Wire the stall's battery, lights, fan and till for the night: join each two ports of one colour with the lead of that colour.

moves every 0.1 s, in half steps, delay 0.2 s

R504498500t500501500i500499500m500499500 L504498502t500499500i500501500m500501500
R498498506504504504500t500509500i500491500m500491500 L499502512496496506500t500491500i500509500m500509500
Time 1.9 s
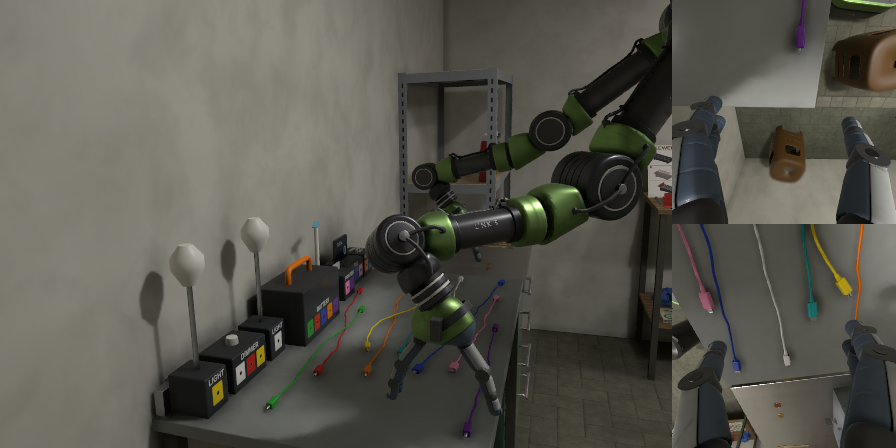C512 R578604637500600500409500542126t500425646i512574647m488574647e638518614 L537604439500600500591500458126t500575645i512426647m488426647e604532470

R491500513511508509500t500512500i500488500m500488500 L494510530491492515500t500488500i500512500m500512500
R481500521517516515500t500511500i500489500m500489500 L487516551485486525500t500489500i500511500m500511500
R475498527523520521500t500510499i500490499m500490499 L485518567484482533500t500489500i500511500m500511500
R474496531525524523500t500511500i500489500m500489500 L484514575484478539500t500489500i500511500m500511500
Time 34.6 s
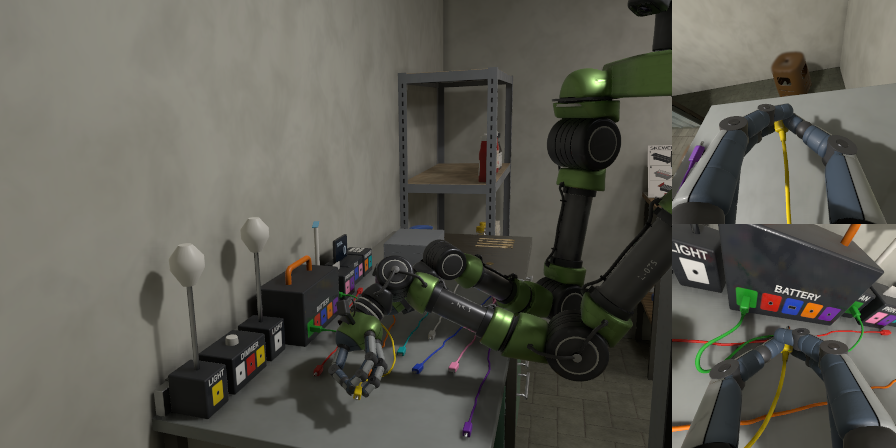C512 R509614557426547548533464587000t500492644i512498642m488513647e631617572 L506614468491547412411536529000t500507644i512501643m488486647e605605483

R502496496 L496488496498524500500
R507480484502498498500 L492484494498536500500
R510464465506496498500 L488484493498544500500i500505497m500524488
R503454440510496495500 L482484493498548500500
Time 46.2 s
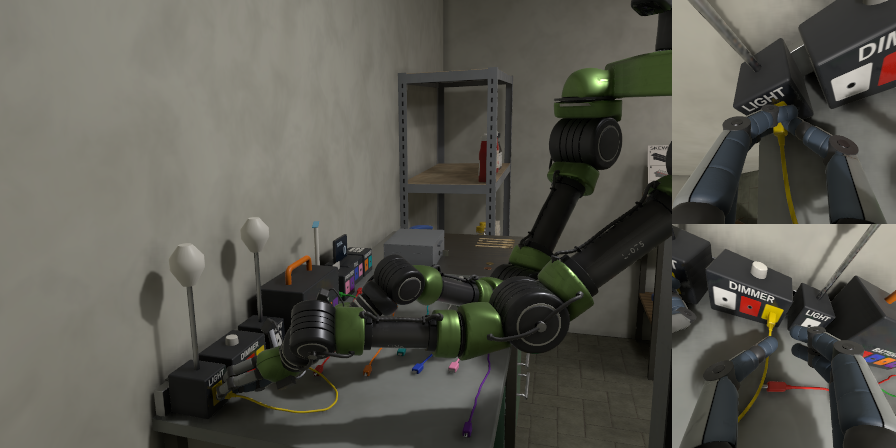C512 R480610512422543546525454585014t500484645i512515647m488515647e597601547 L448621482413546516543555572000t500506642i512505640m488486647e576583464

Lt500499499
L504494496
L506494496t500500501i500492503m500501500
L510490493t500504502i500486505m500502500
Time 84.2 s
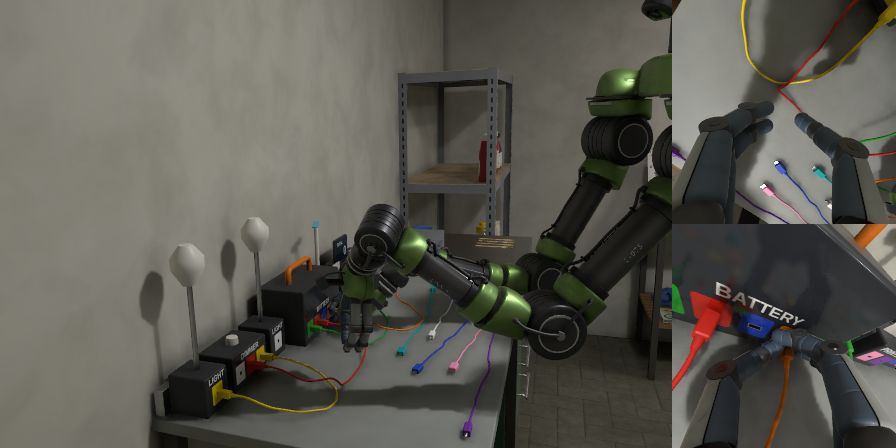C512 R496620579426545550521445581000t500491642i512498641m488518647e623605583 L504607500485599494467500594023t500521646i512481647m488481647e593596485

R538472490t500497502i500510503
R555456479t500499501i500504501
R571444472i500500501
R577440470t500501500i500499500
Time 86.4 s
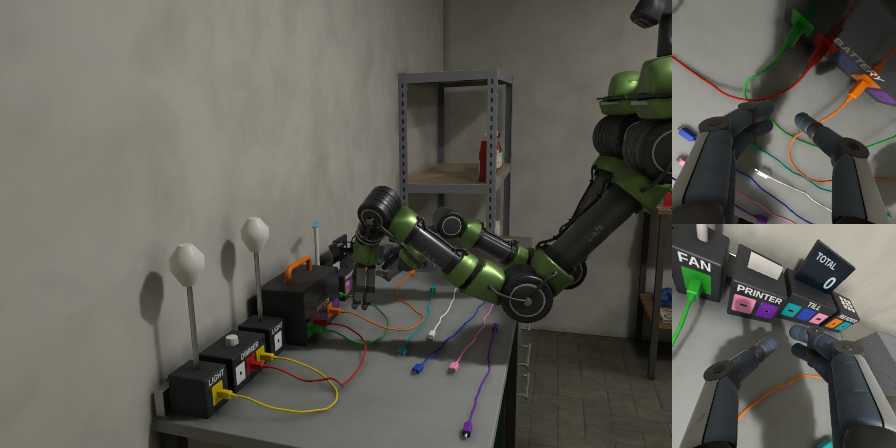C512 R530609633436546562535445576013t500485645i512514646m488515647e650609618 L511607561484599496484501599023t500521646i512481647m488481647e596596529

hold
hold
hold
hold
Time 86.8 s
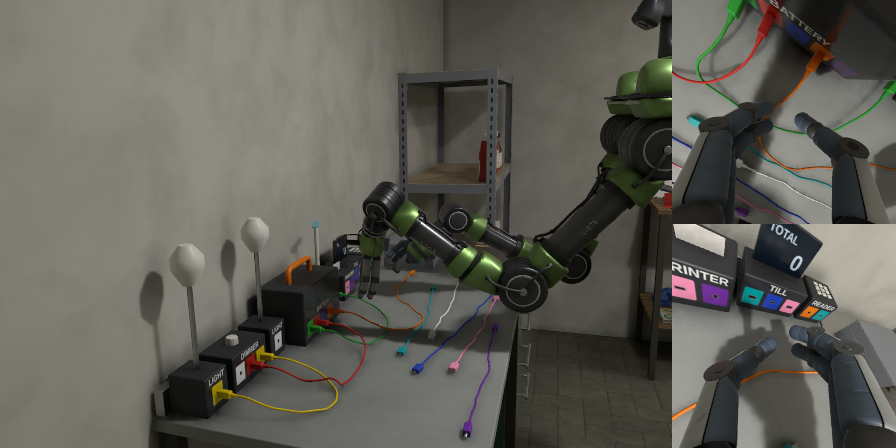C512 R536609644439545565538445574013t500485645i512514646m488515647e656609625 L514607573484599497488501599023t500521646i512481647m488481647e597596539

hold
R504498504
hold
hold
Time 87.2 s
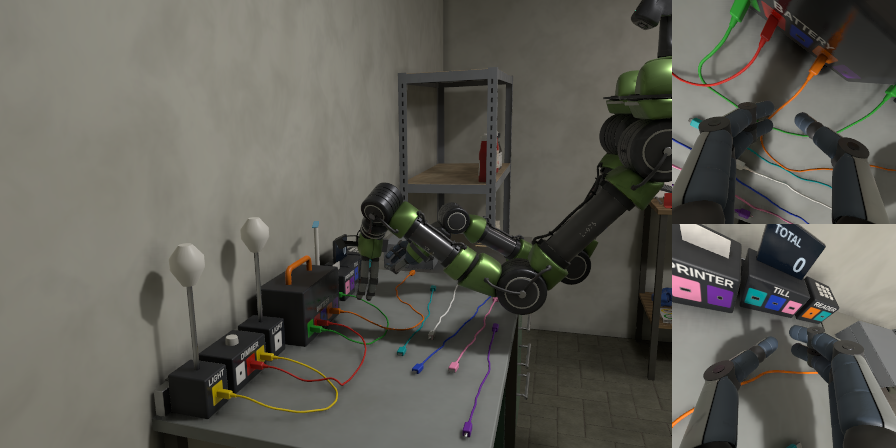C512 R536609643439545565538445574013t500485645i512514646m488515647e656609625 L513607572484599498488500599023t500521646i512481647m488481647e597596539

hold
hold
hold
R506496508500512502500t500496500i500504500m500503499
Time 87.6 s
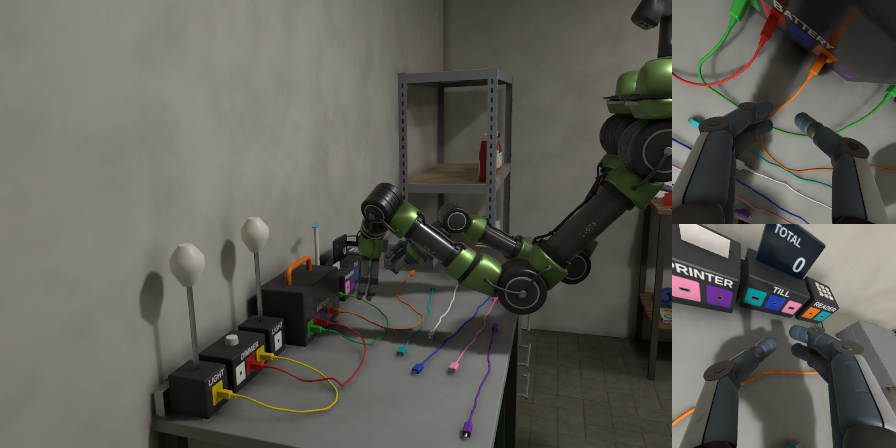C512 R536609643439545565538445574013t500485645i512514646m488515647e656609625 L513607572484599498488500599023t500521646i512481647m488481647e597596539

R509494512498524504500
R513492521498536508500m500503500
R515492527498544508500
R520494537499548510500
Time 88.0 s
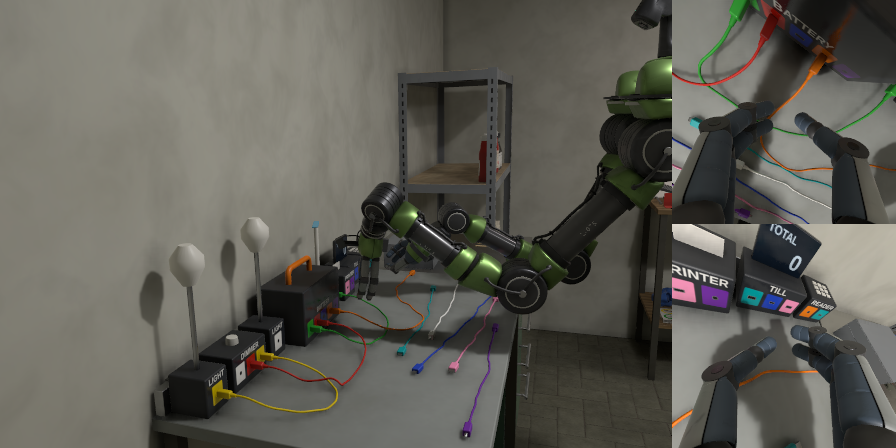C512 R536609644442545568542445572018t500482645i512517646m488517646e655609625 L513607572484599498488500599023t500521646i512481647m488481647e597596539

R522496543499550510500
R526498547499552510500
R529500551499552510500
R529502553499552510500
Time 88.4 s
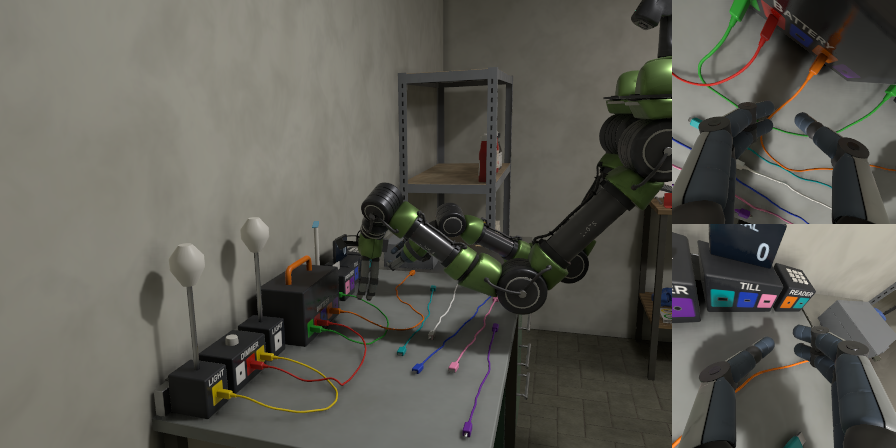C512 R539608649458544579560448561020t500481645i512518646m488518647e653608623 L513607572484599498488500599023t500521646i512481647m488481647e597596539

R529504557499550510500
R531506558499550510500
R531508558499550510500
R531510558497552510500
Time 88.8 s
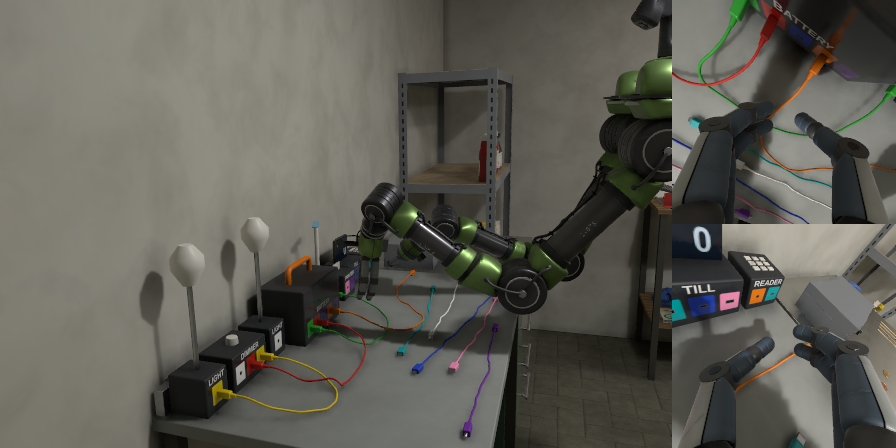C512 R543608658479543588577452542020t500481645i512518646m488518647e650606623 L513607572484599498488500599023t500521646i512481647m488481647e597596539

R529514557496552508500
R527516555498550508500
R525518551498550508500
R524522547499550510500
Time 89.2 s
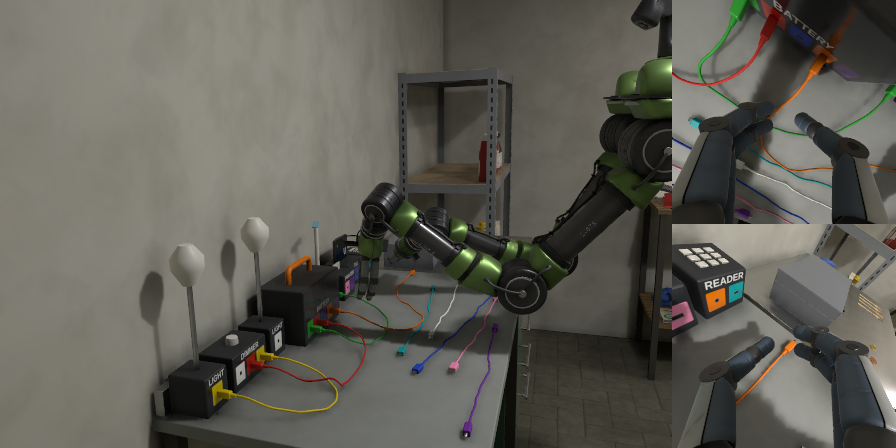C512 R548610667501544590588457520020t500481645i512518646m488518647e646604625 L513607572484599498488500599023t500521646i512481647m488481647e597596539

R520524541499548510500
R518524533498544508500
R513520525498538508500
R509514516498526506500
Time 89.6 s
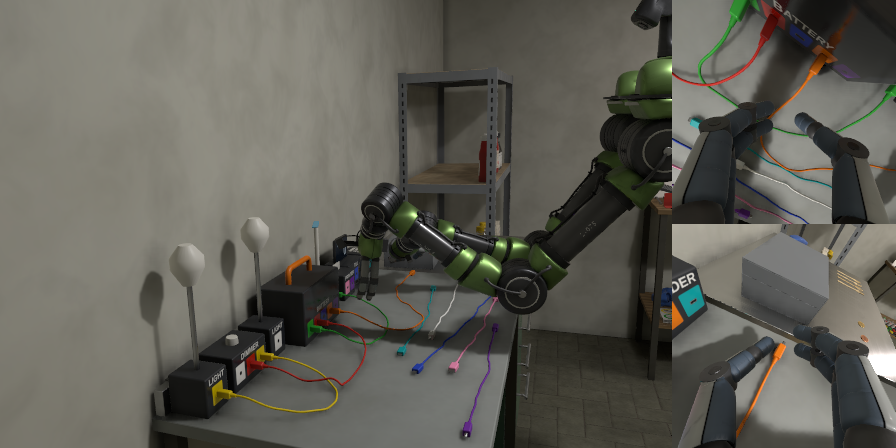C512 R552614674523545586592461496020t500481645i512518646m488518647e640600627 L513607572484599498488500599023t500521646i512481647m488481647e597596539

hold
hold
hold
hold
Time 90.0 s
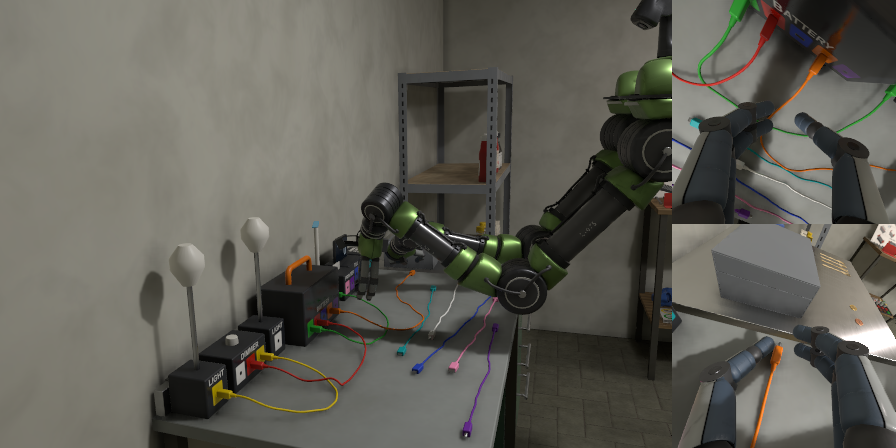C512 R554616677536547581591464480020t500481645i512518646m488518647e636597628 L513607572484599498488500599023t500521646i512481647m488481647e597596539

R502522502
R500542504500500498500
R502552504
R502548504
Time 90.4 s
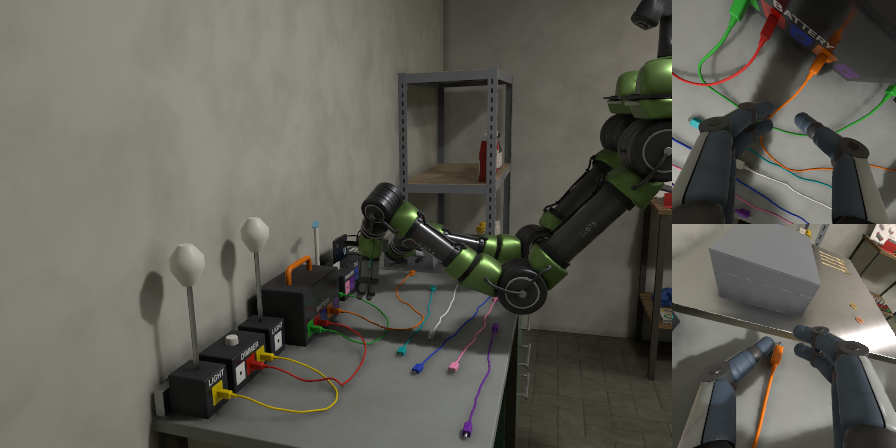C512 R554618677536547581591465480020t500481645i512518646m488518647e636597628 L513607572484599498488500599023t500521646i512481647m488481647e597596539

R502536502
R502524500t500504500i500496500m500496500
R502516500m500495500
R502508500t500505500i500495500m500495500
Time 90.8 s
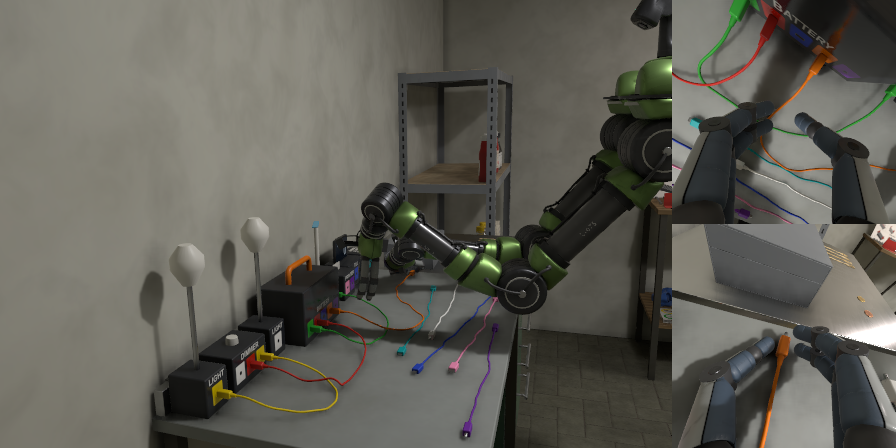C512 R554625678537546581591463480020t500481645i512518646m488518647e636597628 L513607572484599498488500599023t500521646i512481647m488481647e597596539

R502506500t500504500i500495500m500495500
R504506500t500504500i500495500m500495500
Rt500504500i500495500m500494499
R504502498t500498500i500495500m500499499
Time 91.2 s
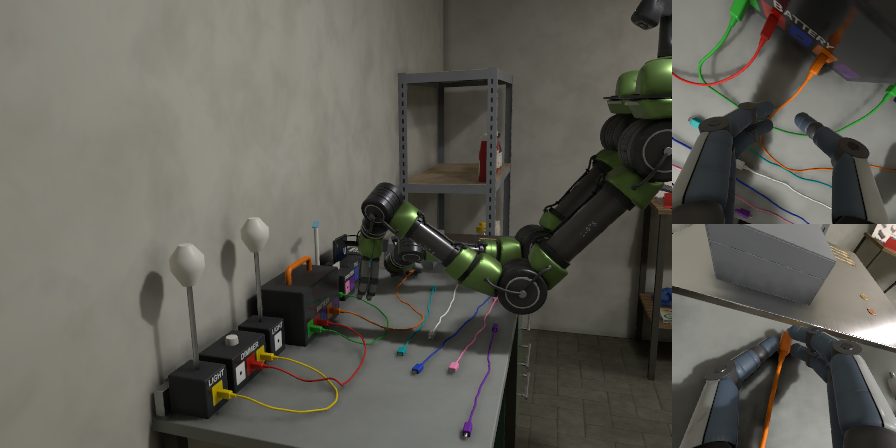C512 R553627678536546581591464480009t500487645i512513647m488513647e636597628 L513607572484599498488500599023t500521646i512481647m488481647e597596539

R504500498t500498500i500495500
R502498498i500495500
R500490494500496500500t500507498i500495498m500492498
R499480490500490500500t500522489i500485492m500481492
